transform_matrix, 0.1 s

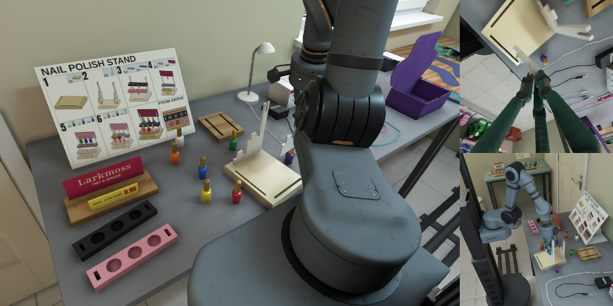R 374 -279 171, 4 -16 -99, 98 20 0, 11. Base. Camera -16 258 582, 61 -47 -64, -56 -82 8
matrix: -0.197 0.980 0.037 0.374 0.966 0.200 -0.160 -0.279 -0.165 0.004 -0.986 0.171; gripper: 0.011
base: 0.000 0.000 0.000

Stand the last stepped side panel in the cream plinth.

matrix: -0.137 0.990 0.026 0.360 0.977 0.139 -0.163 -0.273 -0.165 0.003 -0.986 0.168; gripper: 0.000
